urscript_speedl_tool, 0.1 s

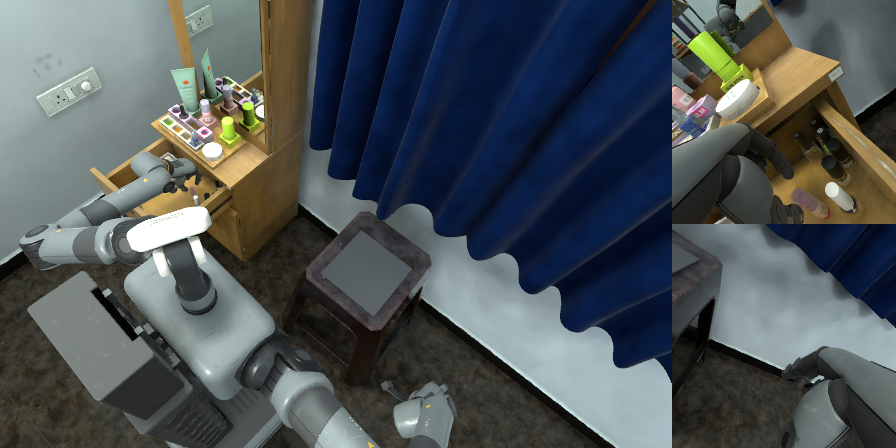R 365 1234 185, -1 100 0, 85 0 53, 96, tips 17 -13 122, 29 106 123, 6 107 125, -18 107 121. L -363 1274 874, 1 100 2, -59 2 -81, 15, tips 17 -24 124, 25 -68 125, 6 -44 75, -13 -41 67. Base. Camera 1365, 10 86 50, 99 -11 0

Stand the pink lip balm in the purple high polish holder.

speedl(in_tool([0.000, 0.000, 0.000, 0.00, 0.00, 0.00]), a=5) # right
rq_move(0) # right
set_thumb([0.000, 0.000, 0.000]) # right
set_index([0.000, 0.000, 0.000]) # right
set_middle([0.000, 0.000, 0.000]) # right
set_ring([0.000, 0.000, 0.000]) # right
speedl(in_tool([-0.002, 0.002, 0.057, 0.00, 0.00, 0.00]), a=5) # left
rq_move(213) # left
set_thumb([0.000, 0.000, 0.000]) # left
set_index([0.000, 0.000, 0.000]) # left
set_middle([0.000, 0.000, 0.000]) # left
set_ring([0.000, 0.000, 0.000]) # left
set_base([0.000, 0.000, 0.00])
